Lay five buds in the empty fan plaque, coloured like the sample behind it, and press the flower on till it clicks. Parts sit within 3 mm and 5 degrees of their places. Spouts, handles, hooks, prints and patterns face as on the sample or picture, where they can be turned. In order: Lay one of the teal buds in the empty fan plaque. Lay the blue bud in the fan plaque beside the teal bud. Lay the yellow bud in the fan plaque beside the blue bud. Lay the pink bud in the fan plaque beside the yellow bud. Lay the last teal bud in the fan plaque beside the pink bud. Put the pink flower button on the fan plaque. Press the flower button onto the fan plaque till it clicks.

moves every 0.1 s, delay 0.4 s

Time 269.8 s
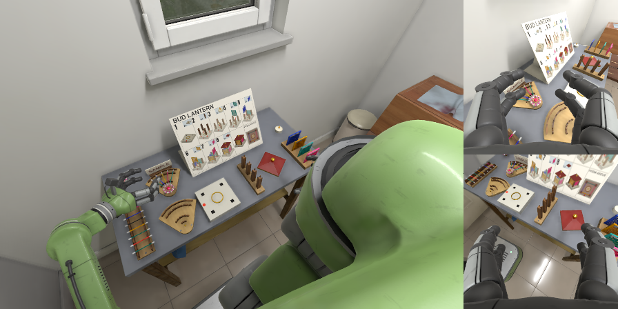C552 R566646345436570532545501589126t518426647i518574647m482574647r482426647e545611278 L431644341532532589594502466055t518541647i518469647m482469647r482531647e452642223

L498487500514486499500t500487500i500506500m500506500r500494500
L501486500514486498500t500487499i500505499m500505499r500495499
L504484500514485497500t500496498i500508497m500508497r500492497
L507483499513485496500t500488494i500522490m500522490r500478490
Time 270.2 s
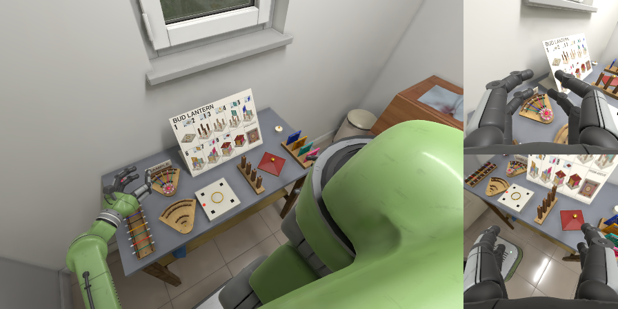C552 R566646345436570532545501589126t518426647i518574647m482574647r482426647e545611278 L427640343512513598599504487026t518526647i518484647m482484647r482516647e457643215

L508482499512486495500t500496500i500500501m500500501r500500501
L507485499511488494500t500494499i500506498m500507497r500493497
L505488499509489494500t500492498i500508496m500513494r500487494
L503490499507489493500t500501501i500493502m500496501r500504501
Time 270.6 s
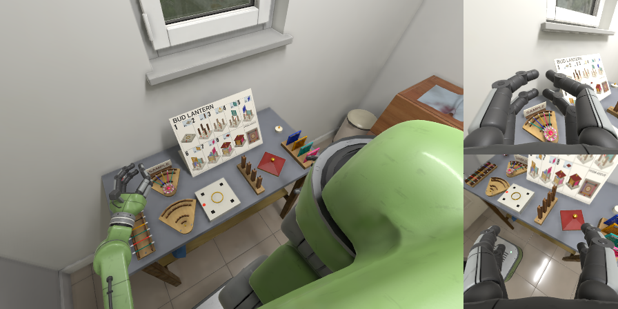C552 R566646345436570532545501589126t518426647i518574647m482574647r482426647e545611278 L427634344494496600600502507008t518515646i518491645m482491645r482509645e458643210

L500492499506488491500t500502502i500492503
L496495499505486489500r500505502
L492501499504485488500m500497501
L489506498502485487500
